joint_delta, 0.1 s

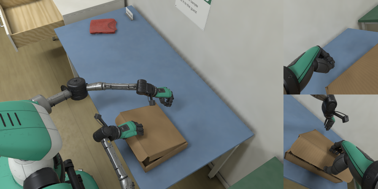R joints 76 30 -67 126 27 -101 74, 484 -12 156, 24 1 -97, 97 3 24, 60, tips 15 9 124, 21 84 125, 4 84 125, -13 85 122, -27 87 109. L joints 87 21 -71 60 55 -48 32, 755 58 124, 20 -18 -96, -95 20 -23, 0, tips 15 -41 124, 21 -51 126, 4 -49 125, -12 -51 121, -28 -53 109. Torso joints 198. Base. Camera 245 -504 1194, 31 52 -80, 87 -50 1

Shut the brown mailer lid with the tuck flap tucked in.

R499501499499500502500499t500500500i500500500m500500500r500500500l500500500 L523382480337534509408500t500497499i499503499m500500499r500500500l500499500 B500500500
